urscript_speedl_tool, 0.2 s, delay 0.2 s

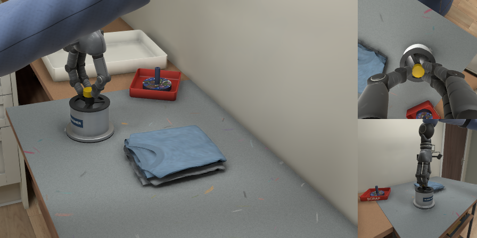R -208 642 1335, 0 100 0, -76 0 65, 22, tips 0 -23 176, 15 21 178, -15 22 178. Camera 776, 2 48 88, 100 -5 0

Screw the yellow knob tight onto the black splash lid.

speedl(in_tool([0.000, 0.003, -0.003, 0.00, 0.01, 1.82]), a=5)
rq_move(243)
set_thumb([0.000, 0.000, 0.000])
set_index([0.000, 0.000, 0.000])
set_middle([0.000, 0.000, 0.000])
